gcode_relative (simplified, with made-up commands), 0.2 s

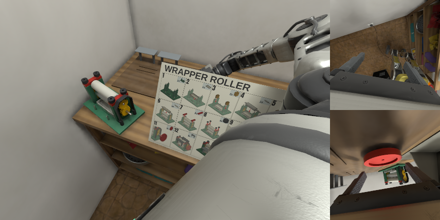R 407 -470 882, 44 69 -58, -84 54 0, 110. L 263 308 1148, 0 0 -100, 0 -100 0, 110. Base. Head -40 51. Camera 98 -49 1344, 48 -40 -78, -64 -77 0

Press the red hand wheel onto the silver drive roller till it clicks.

T1 G91 G1 X0.1 Y1.0 Z-14.4
